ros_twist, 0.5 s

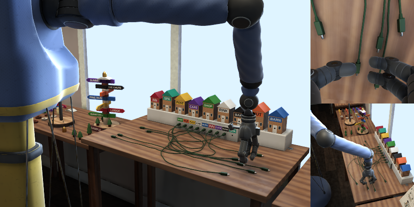R 378 -849 49, -1 -3 -100, 95 -31 0, 20, tips 0 -22 159, 15 21 160, -15 21 160. Base. Camera -1039 -843 649, 93 27 -25, 28 -96 0

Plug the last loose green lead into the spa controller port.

twist: {linear: {x: -0.019, y: -0.016, z: -0.041}, angular: {x: 0.00, y: 0.00, z: -0.02}}
gripper: {position: 0.020}
thumb: {thumb_x: 0.000, thumb_y: 0.000, thumb_z: 0.000}
index: {index_x: 0.000, index_y: 0.000, index_z: 0.000}
middle: {middle_x: 0.000, middle_y: 0.000, middle_z: 0.000}
cmd_vel: {linear: {x: 0.000, y: 0.000}, angular: {z: 0.000}}
